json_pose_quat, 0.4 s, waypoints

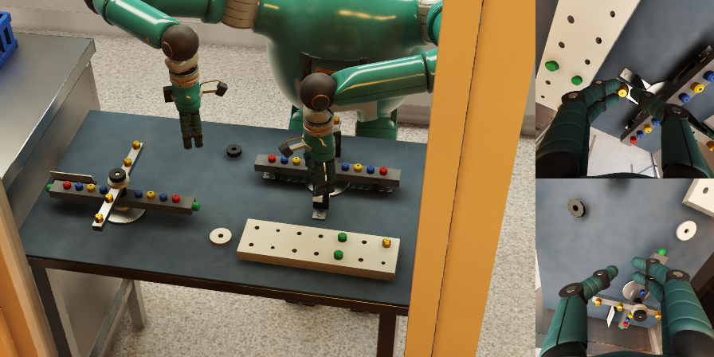R 459 -263 152, 0 0 -100, 94 34 0, 18, tips 0 -18 145, 12 17 146, -12 18 147. L 509 15 99, 0 0 -100, -85 -52 0, 14, tips 0 16 145, 12 -14 146, -12 -15 146. Base. Camera 1830 212 1303, -73 -17 -66, -19 98 -4
{"right": {"position": [0.459, -0.263, 0.152], "rotation": [0.003, -0.574, -0.819, 0.000], "gripper": 0.018, "thumb": [0.000, -0.018, 0.145], "index": [0.012, 0.017, 0.146], "middle": [-0.012, 0.018, 0.147]}, "left": {"position": [0.509, 0.015, 0.099], "rotation": [0.000, -0.872, 0.489, -0.001], "gripper": 0.014, "thumb": [0.000, 0.016, 0.145], "index": [0.012, -0.014, 0.146], "middle": [-0.012, -0.015, 0.146]}, "base": [0.000, 0.000, 0.000]}

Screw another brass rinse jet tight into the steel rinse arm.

{"right": {"thumb": [0.000, -0.017, 0.145], "middle": [-0.012, 0.017, 0.147]}, "left": {"position": [0.509, 0.014, 0.098], "rotation": [0.001, -0.998, 0.062, 0.000], "index": [0.012, -0.015, 0.146], "middle": [-0.012, -0.016, 0.146]}}
